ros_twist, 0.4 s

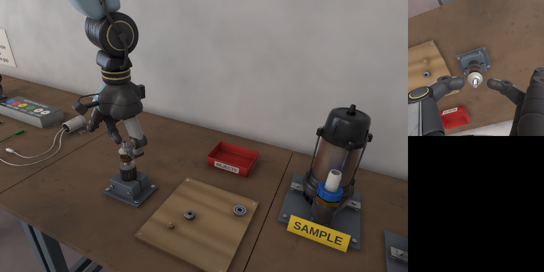R 492 -102 903, 1 4 -100, 29 96 5, 44, tips 0 -35 158, 30 123 159, 0 33 160, -30 122 159. Camera 83 -557 1274, 76 42 -50, 50 -87 3

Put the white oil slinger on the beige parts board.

twist: {linear: {x: -0.001, y: 0.001, z: -0.031}, angular: {x: 0.00, y: 0.00, z: 0.00}}
gripper: {position: 0.044}
thumb: {thumb_x: 0.000, thumb_y: 0.000, thumb_z: 0.000}
index: {index_x: 0.000, index_y: 0.000, index_z: 0.000}
middle: {middle_x: 0.000, middle_y: 0.000, middle_z: 0.000}
ring: {ring_x: 0.000, ring_y: 0.000, ring_z: 0.000}
